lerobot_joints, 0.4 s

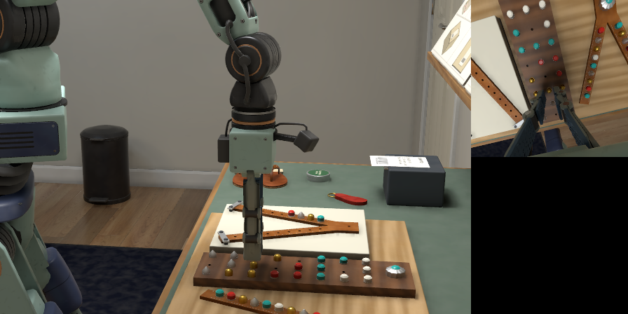R joints 50 40 9 111 -13 29 -12, 369 -310 66, 0 -1 -100, -32 -95 1, 20. Torso joints 403. Base. Camera 119 -1340 498, 20 94 -27, 98 -21 0
{"j1.pos": 49.9, "j2.pos": 39.8, "j3.pos": 9.5, "j4.pos": 111.2, "j5.pos": -13.0, "j6.pos": 29.5, "j7.pos": -12.4, "grip.pos": 14, "t1.pos": 402.8, "forward.pos": 0.0, "left.pos": 0.0, "turn_left.pos": 0.0}

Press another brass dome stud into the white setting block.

{"j1.pos": 49.3, "j2.pos": 41.7, "j3.pos": 8.8, "j4.pos": 110.9, "j5.pos": -13.4, "j6.pos": 27.7, "j7.pos": -11.9, "grip.pos": 14, "t1.pos": 402.9, "forward.pos": 0.0, "left.pos": 0.0, "turn_left.pos": 0.0}
